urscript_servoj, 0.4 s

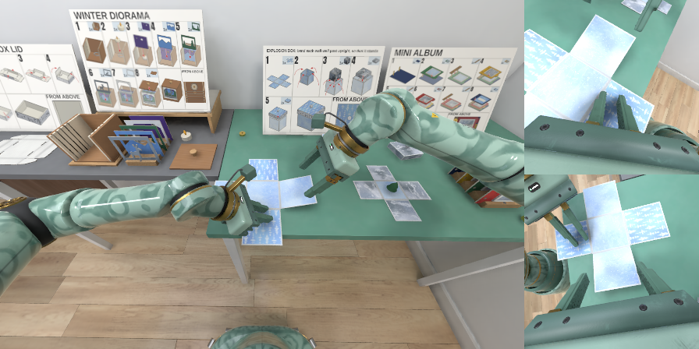R joints 85 48 -70 112 -110 88 -55, 482 -117 917, 0 50 -87, 100 0 0, 84. L joints 72 38 -79 130 -148 68 3, 413 -9 857, 23 -64 -73, -94 -35 0, 20. Torso joints 232. Base. Head 0 49. Camera 190 0 1263, 66 0 -75, 0 -100 0
servoj([1.4860, 0.8433, -1.2270, 1.9571, -1.9136, 1.5295, -0.9643]) # right
rq_move(60) # right
servoj([1.2480, 0.6567, -1.3779, 2.2682, -2.5752, 1.1904, 0.0468]) # left
rq_move(209) # left
set_torso([0.232])
set_base([0.000, 0.000, 0.0000])
set_head([-0.0022, 0.8485])

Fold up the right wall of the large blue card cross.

servoj([1.3973, 0.9612, -1.2340, 1.9356, -1.8780, 1.4658, -1.1040]) # right
rq_move(172) # right
servoj([1.2468, 0.6519, -1.3844, 2.2551, -2.5778, 1.1926, 0.0435]) # left
set_head([-0.0045, 0.8486])
